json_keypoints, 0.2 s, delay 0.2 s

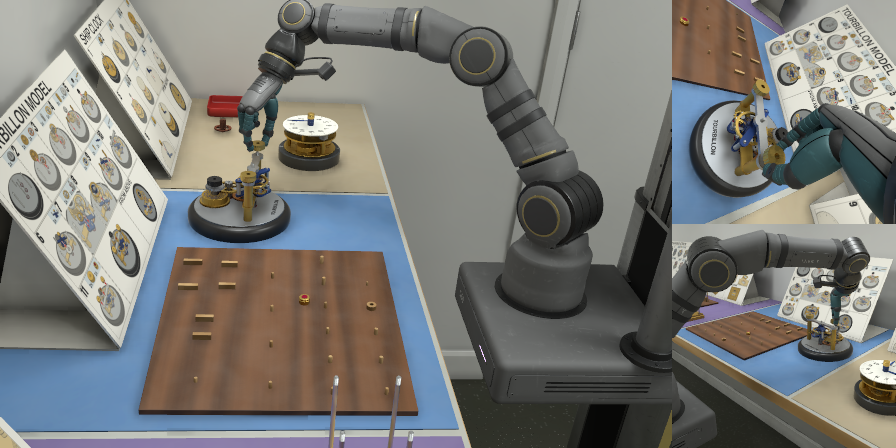R 533 -181 972, 0 1 -100, 73 69 1, 11, tips 13 22 104, 13 53 106, 5 38 52. Base. Camera 509 1034 1477, -9 -88 -47, -100 6 6
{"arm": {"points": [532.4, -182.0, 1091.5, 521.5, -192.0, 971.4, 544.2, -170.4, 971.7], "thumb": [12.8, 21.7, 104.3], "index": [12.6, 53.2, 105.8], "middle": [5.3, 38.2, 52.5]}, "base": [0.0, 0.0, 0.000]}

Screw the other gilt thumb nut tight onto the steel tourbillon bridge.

{"arm": {"points": [532.8, -180.3, 1091.0, 526.0, -186.6, 970.9, 540.6, -172.8, 971.0], "thumb": [13.8, 35.3, 100.7], "index": [14.9, 39.0, 101.4], "middle": [5.2, 37.7, 53.2]}, "base": [0.0, 0.1, 0.000]}
